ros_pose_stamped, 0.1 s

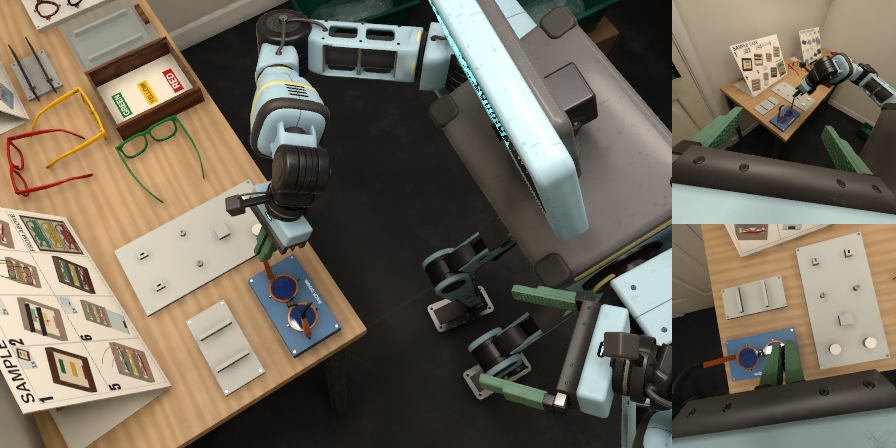R 537 -134 138, 43 5 -90, 13 -99 1, 5. L 336 213 398, 59 -68 -42, -77 -63 -6, 110. Base. Camera 592 323 1122, -17 -41 -90, -90 43 -2
right_pose: {position: {x: 0.5374, y: -0.1335, z: 0.1385}, orientation: {x: -0.973, y: -0.065, z: -0.221, w: 0.012}}
right_gripper: {position: 0.0053}
left_pose: {position: {x: 0.3359, y: 0.2126, z: 0.3984}, orientation: {x: 0.755, y: -0.375, z: 0.497, w: 0.207}}
left_gripper: {position: 0.1100}
base: {forward: 0.0000, left: 0.0000, turn_left: 0.000}

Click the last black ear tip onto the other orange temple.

right_pose: {position: {x: 0.5387, y: -0.1334, z: 0.1275}, orientation: {x: -0.974, y: -0.070, z: -0.213, w: 0.013}}
right_gripper: {position: 0.0003}
left_pose: {position: {x: 0.3372, y: 0.2126, z: 0.3981}, orientation: {x: 0.755, y: -0.375, z: 0.496, w: 0.207}}
base: {forward: 0.0001, left: 0.0001, turn_left: 0.000}
